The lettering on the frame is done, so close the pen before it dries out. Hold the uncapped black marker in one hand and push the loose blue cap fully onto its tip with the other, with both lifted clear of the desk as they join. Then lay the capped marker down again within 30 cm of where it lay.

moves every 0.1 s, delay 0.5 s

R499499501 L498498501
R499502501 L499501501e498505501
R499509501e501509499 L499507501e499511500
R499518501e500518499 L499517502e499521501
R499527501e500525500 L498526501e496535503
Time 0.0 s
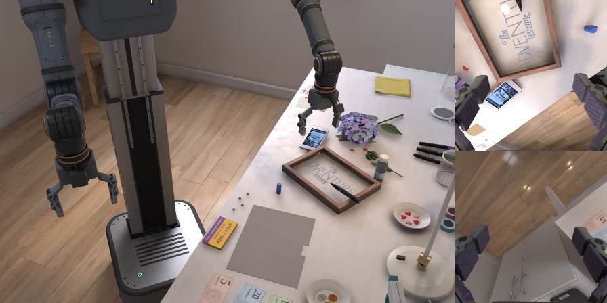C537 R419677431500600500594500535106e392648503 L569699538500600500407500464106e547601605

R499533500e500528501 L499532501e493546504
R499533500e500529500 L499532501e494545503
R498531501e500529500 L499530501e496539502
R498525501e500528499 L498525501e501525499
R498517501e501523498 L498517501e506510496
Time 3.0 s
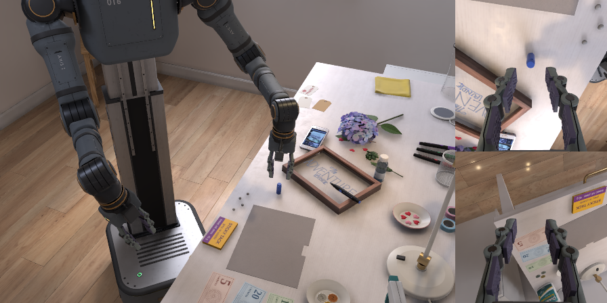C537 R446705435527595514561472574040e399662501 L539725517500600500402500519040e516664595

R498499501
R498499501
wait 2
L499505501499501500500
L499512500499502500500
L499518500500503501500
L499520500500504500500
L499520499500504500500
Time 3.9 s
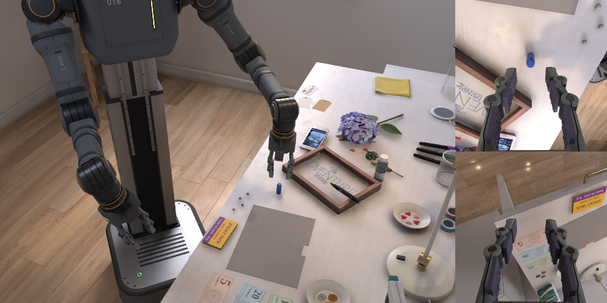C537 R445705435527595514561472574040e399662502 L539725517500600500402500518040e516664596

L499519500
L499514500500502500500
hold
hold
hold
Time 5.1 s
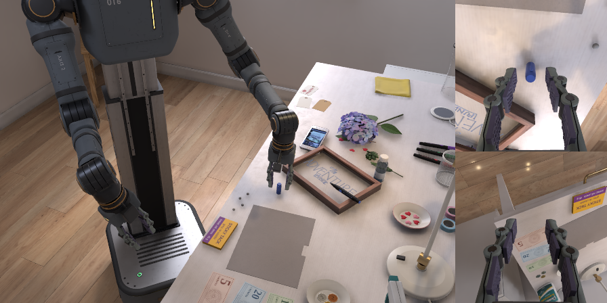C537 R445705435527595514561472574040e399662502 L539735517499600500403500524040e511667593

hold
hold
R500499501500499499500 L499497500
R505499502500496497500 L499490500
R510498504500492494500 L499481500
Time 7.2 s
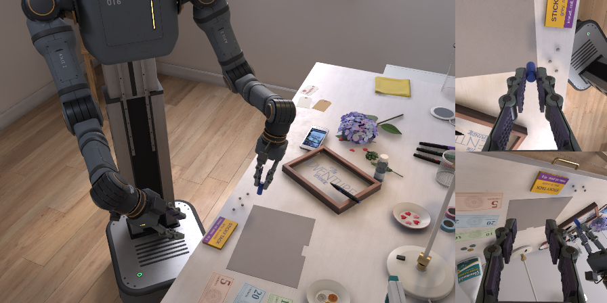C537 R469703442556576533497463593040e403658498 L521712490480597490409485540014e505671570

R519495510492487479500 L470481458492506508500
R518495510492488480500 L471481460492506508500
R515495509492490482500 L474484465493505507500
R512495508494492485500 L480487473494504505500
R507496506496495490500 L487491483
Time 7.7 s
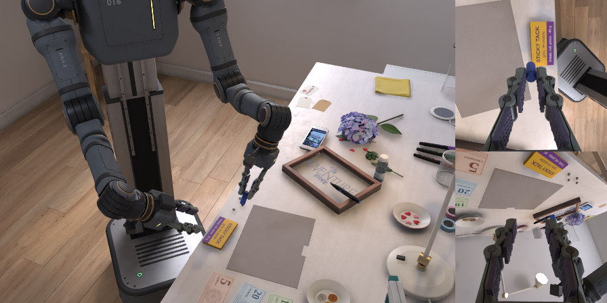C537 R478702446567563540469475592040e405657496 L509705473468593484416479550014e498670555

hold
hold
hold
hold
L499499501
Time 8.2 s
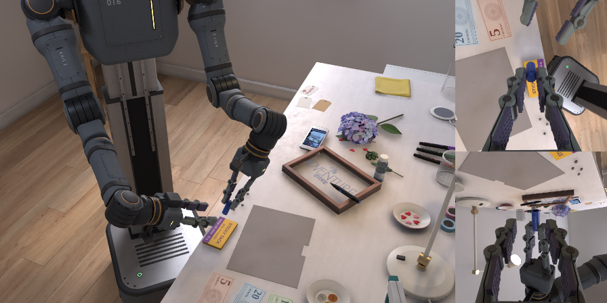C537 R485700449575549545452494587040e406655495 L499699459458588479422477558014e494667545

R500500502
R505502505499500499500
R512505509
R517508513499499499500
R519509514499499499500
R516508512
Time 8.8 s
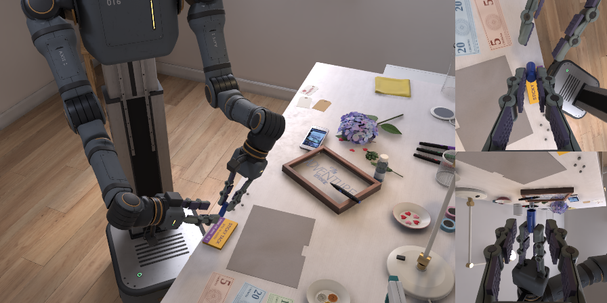C537 R485700449575548545450496587040e406655495 L498698457457588478422477558014e494666544

R511505509
hold
hold
hold
R499499501500500500460
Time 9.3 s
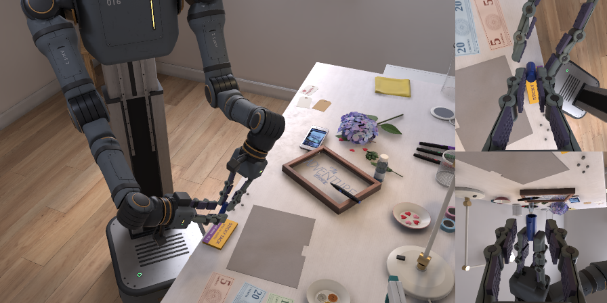C537 R491703453576547546449498586040e409653496 L498698457457588478422477558014e494667544

hold
R499499501
hold
hold
hold
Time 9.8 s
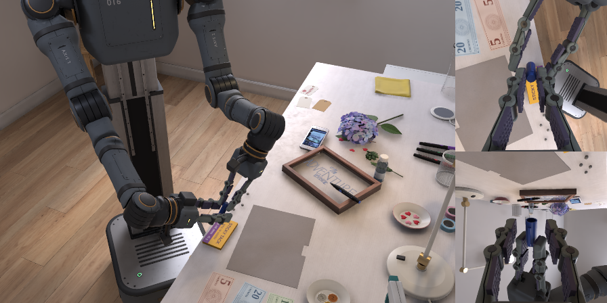C537 R493704454576547545450498586040e410653496 L498698457457588478422477558014e494666544

hold
hold
hold
hold
R499498502
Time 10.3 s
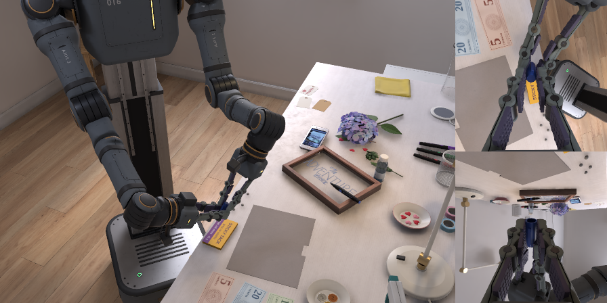C537 R493704454576547545449498586014e410653496 L498698457457588478422477558014e494666544

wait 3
L499499501500501500516
hold
hold
L499499500500500500500
hold
hold
L500497501500500500510
L504490504
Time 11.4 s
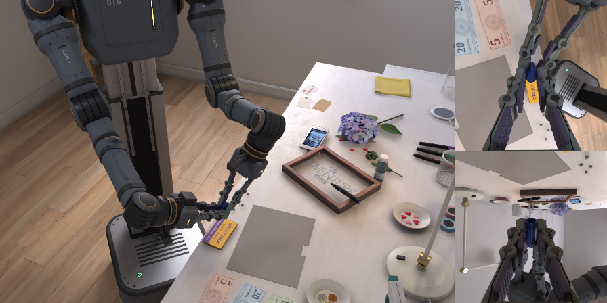C537 R493704454576547545450498586014e410653496 L498698457457588479423477559022e494666544

L511482507501499500500
L526483515503494499500
R499497502499500500500 L541490523506489497500
R498494502497498498500 L552502529508484496500
R497489503494496495500 L556512532510481495500
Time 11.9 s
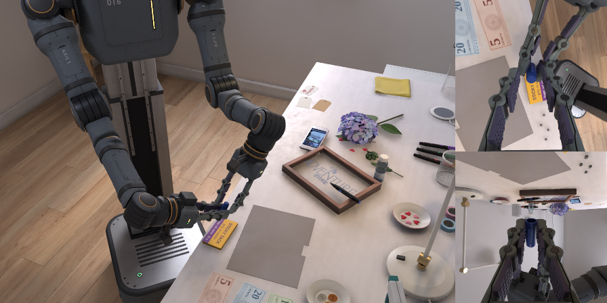C537 R493704454576547545450498586014e410653496 L498698457457588479423476559040e494666544

R494481503490492492500 L558518533510480495500
R492475503487489489500 L558520533510479495500
R491471503485488487500 L558521533510478494500
R490470503485487485500 L558521533509478494500
R490470504484487485500 L558521533508478493500
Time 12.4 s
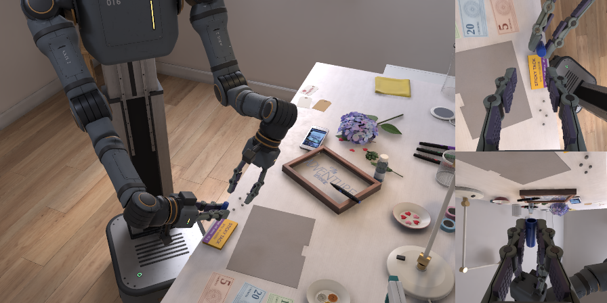C537 R493703455576547545449500586014e410654497 L512694464462590479415475547040e505666550

R490469504484487485500 L558521533508478493500
R491469504484487485500 L559520533507477493500
R491469504484487484500 L558520533507477493500
R490469503484488484500 L558520533506477493500
R490469503484488484500 L558521534505477492500
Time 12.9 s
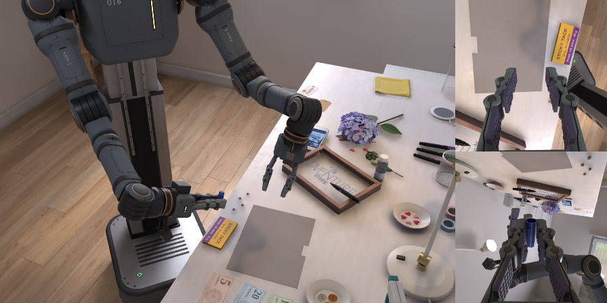C537 R490694455576544548439524576014e408657499 L535703477474595483404477517040e518663561

R490469503484489484500 L558521534505477492500
R490469504484489484500 L558520534504477492500
R490469504484489484500 L558520533503477492500
R490469503484489484500 L557519532503478492500
R490469503484489483500 L549517528502481493500
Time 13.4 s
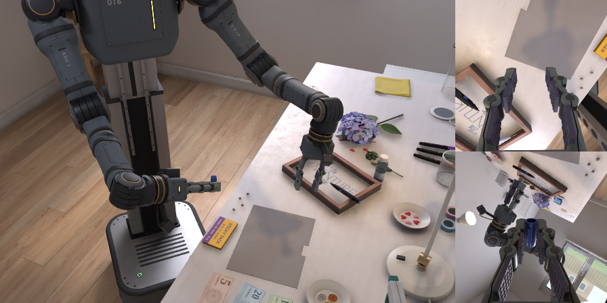C537 R487682456576539551436552556014e407658500 L559712490487598486402485485040e527659570

R491470503484489483500 L539513522502484494500
R492474503487491486500 L524508515
R493479502489493489500 L511503508500495497500
R495486502
R496492501497498496500
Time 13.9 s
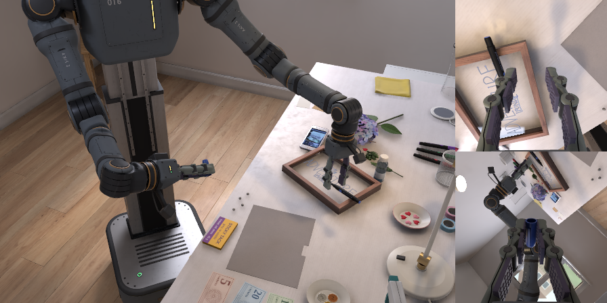C537 R484670457577535554443575532014e405659500 L582721503500599489411495455040e532654572

R498497501499499498500
hold
R499499501
hold
hold
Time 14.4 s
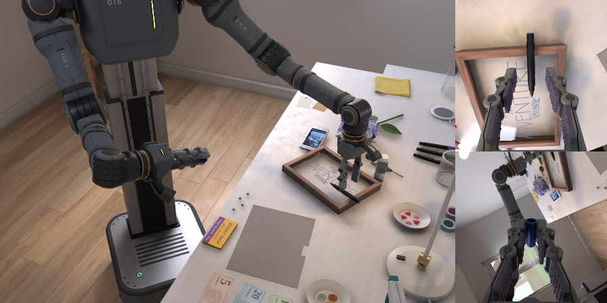C537 R482661458576531557454588514014e405658499 L590724507506599491416500445040e533653572

hold
R498499501 L498498500
L498497500
hold
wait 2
L499506501
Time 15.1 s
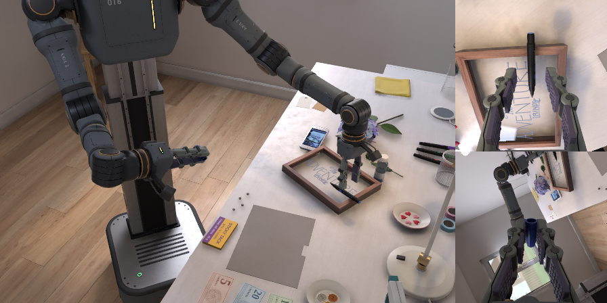C537 R481661458576531557455588513014e405658499 L590724507506599491416500445040e533653573

L499513500
L499519500
L499521499
L499522500
L499521500
L498515501501500500500
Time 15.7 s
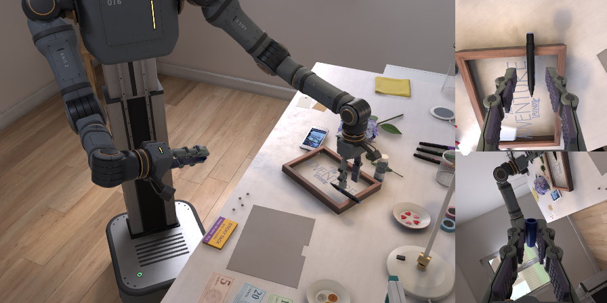C537 R481661458576531557455588513014e405658499 L590724507506599491416500445040e532654572

hold
hold
L499499501500500499500
hold
hold
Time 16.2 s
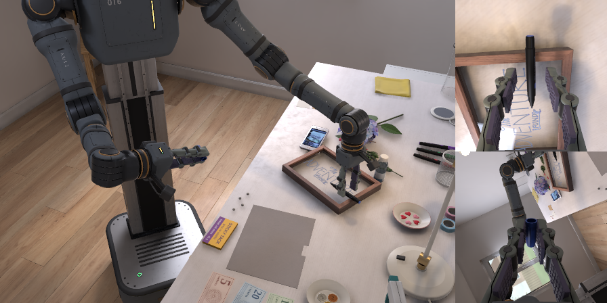C537 R481661458576531557455588513014e405658499 L591733507506599491416500445040e531655567

L499498500500500500460
hold
L498498500
hold
hold
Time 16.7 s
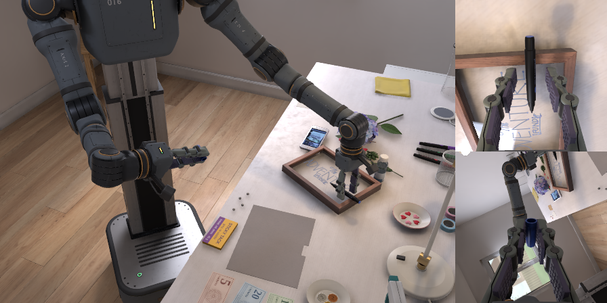C537 R481661458576531557455588513014e405658499 L590735507506599491416500445040e530655566

hold
hold
hold
L499497501
L499487501
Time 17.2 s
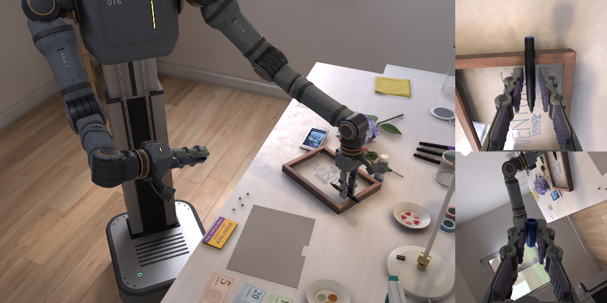C537 R481661458576531557455588513014e405658499 L590735507506599492416500445013e530655566

L497475500
L490461494500499502500
L480452486500499505500
L467453476500499509500
L456458468500500512500
L450464463500500513500
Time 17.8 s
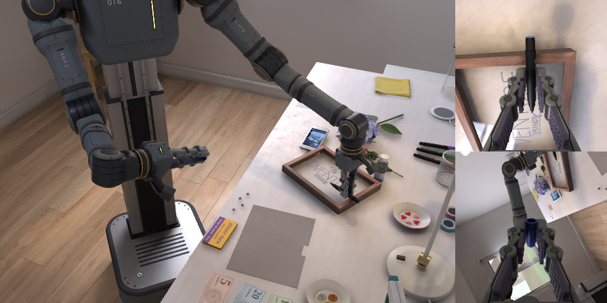C537 R481661458576531557455588513014e405658499 L590733507506599492416500445013e531655568

L447467461500500514500
L446468460500500514500
L445468460500500515500
L445468460499500515500
L446468460500499515500
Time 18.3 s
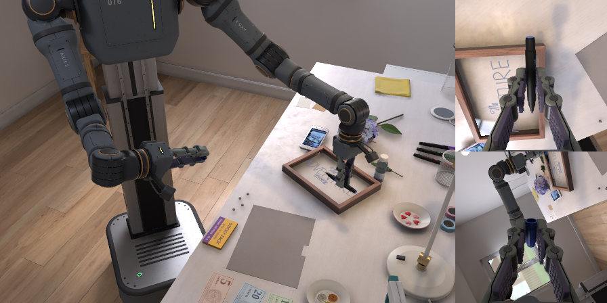C537 R481661458576531557455588513014e405658499 L580717499497600491417493444013e531654567

L446468459500499514500
L446468459500500514500
L445468460500500514500
L446468460500500514500
L446468460500500514500
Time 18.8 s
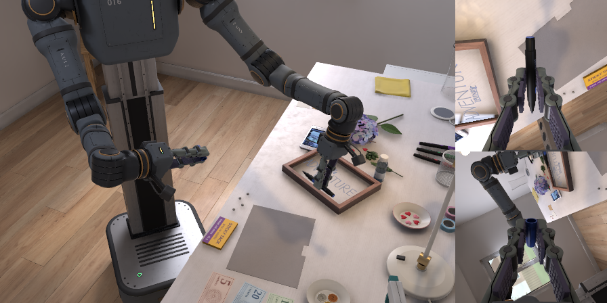C537 R481661458576531557455588513014e405658499 L560705483479597491420477444013e526655555

L446468460500500514500
L446468461500500514500
L446468461500499514500
L447468461500499514500
R499499501 L447468461500500514500
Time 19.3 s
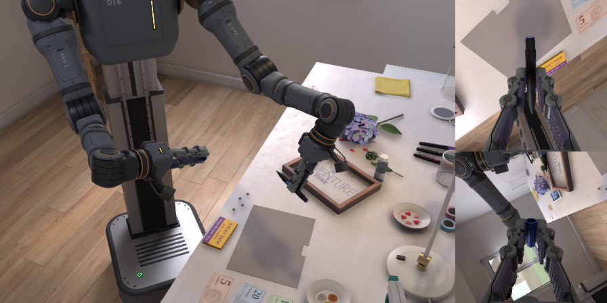C537 R481661458576531557455588513014e405658499 L539693467461592491426463443013e519652540

R500500499 L447468461500500514500
R502501496 L448469462500500513500
R503502494 L455473467500500511500
R504502493 L464478475500499509500
R504502492 L477485485
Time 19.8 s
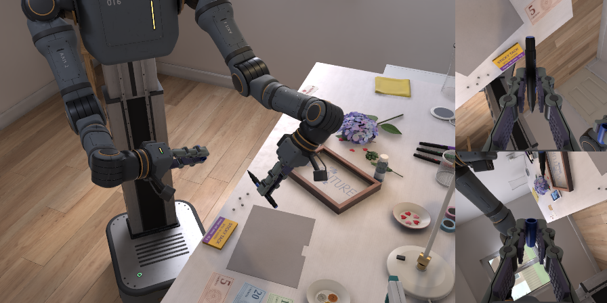C537 R481661458576531557455588513014e405658499 L518681451444582492435450443013e512644526

R504502493
R503502496
hold
hold
R499499501
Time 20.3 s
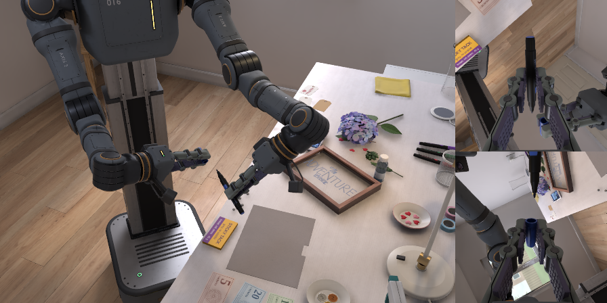C537 R483662456576530557455588513014e406656496 L500671437432572492444441442013e507633516

hold
hold
hold
hold
L500499503
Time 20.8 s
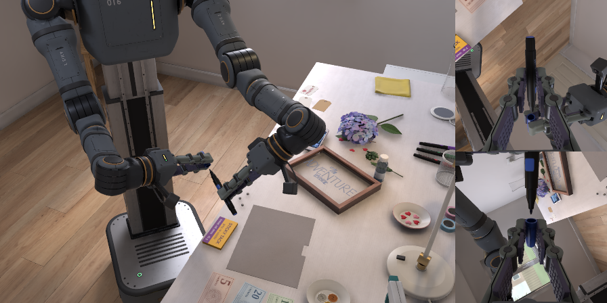C537 R484663454576531557455588513014e406655495 L499670435430571492445440442013e506633516

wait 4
R502501496
R505502492499500499500
R506503489
R507504489
R507504491
R507504493
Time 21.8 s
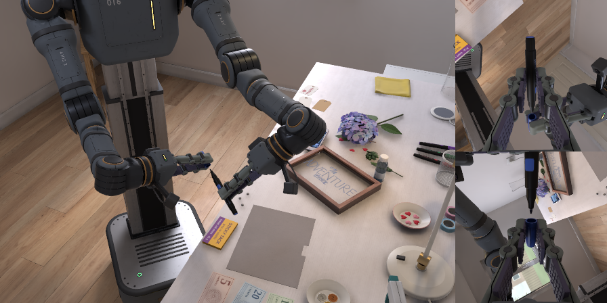C537 R484663454576531557455588513014e406655495 L499670436430571492445440442013e507633516

R505503494
R504503495
R501501496500500500500 L498499502500500501500
R498499497
R497498497
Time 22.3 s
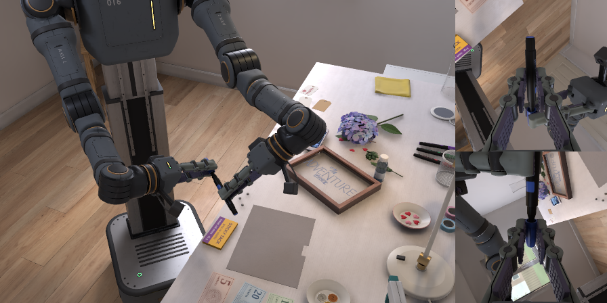C537 R487665449576530557455589513014e407650490 L499670435431571492445440442013e507633516

R496498497
L498498504
hold
R499499500
R501499501
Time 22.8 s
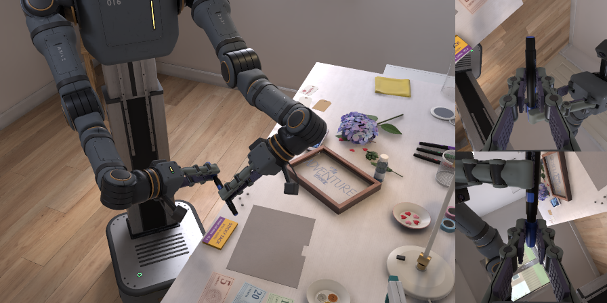C537 R488666447576530558455589513013e408647488 L499670435430571491446439442013e507633516

hold
hold
hold
R499499502
hold
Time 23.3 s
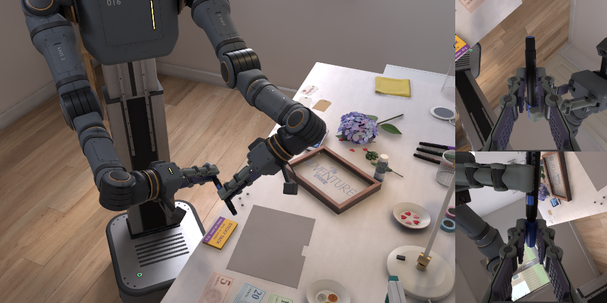C537 R488666446576530557455589513013e408646487 L499670435430571491446439442013e507633516

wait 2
R500500500
R501500498
R502501496
R503502494
R504502492
R504503491
R505503491
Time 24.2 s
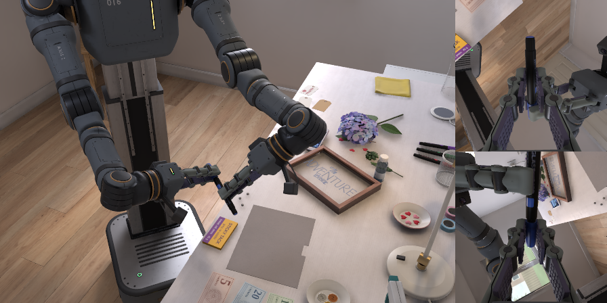C537 R488666446576530557455589513013e408645487 L499670436430571492445439442013e507633516

R504503491 L495497506501502501500
hold
R501501494
hold
hold
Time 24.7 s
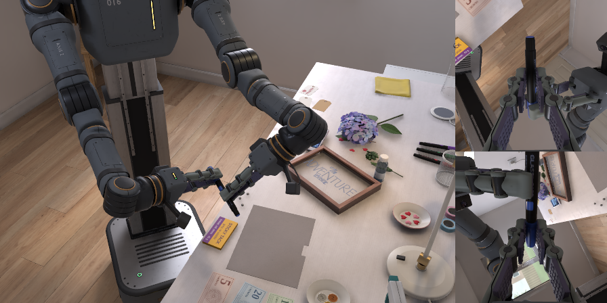C537 R490667444575529559456589513014e410638483 L500670435431572490446439442013e507633516

L494497507
hold
hold
R499499499
R497498502
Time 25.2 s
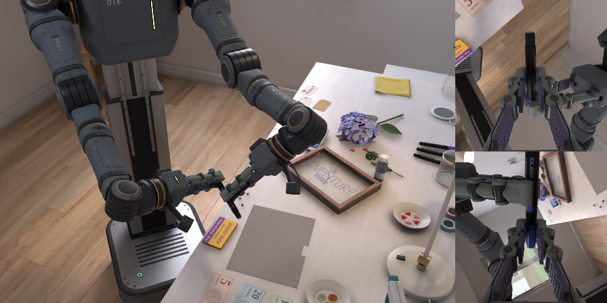C537 R490668443575529559456589512013e410634480 L500670434431572489445440442013e507633516

R496497504
R496497505
R496497505
R496497505
hold
hold
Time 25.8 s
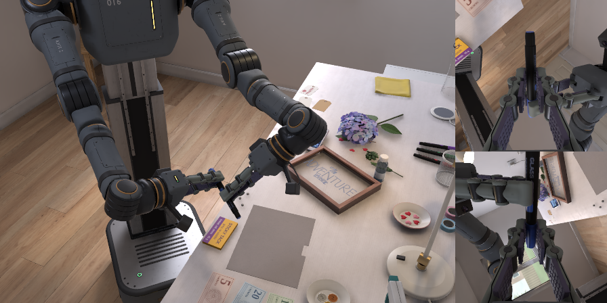C537 R490667443575530558455589513013e410638482 L500670435431572490445439442013e507633516

hold
hold
hold
R497497505
R495496508
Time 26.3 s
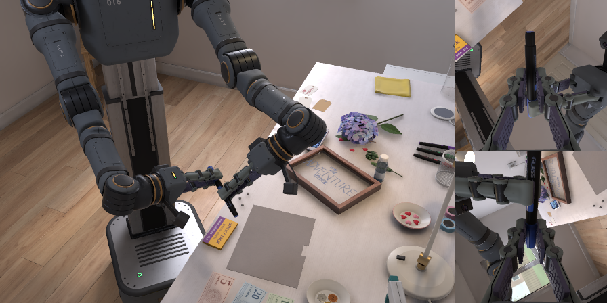C537 R489667444576530557455589513013e409642485 L499670436430571492445439442013e507633516

R492493514
R489491518
R489491519
R490492517
R493495512
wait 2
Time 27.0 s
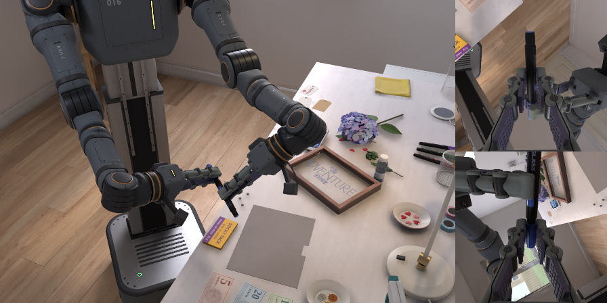C537 R488666447576531557455588513013e408648489 L499670436430571492445439442013e507633516

hold
hold
R501499498500500501500
R503500495501501501500
R505501492
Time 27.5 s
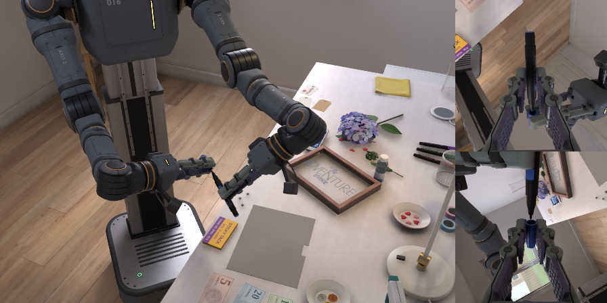C537 R485664451576530557455589513013e407652493 L499670436430571492445439442013e507633516

R506503492
R507504492
R507505492
R506503493
R503503495
R501501496
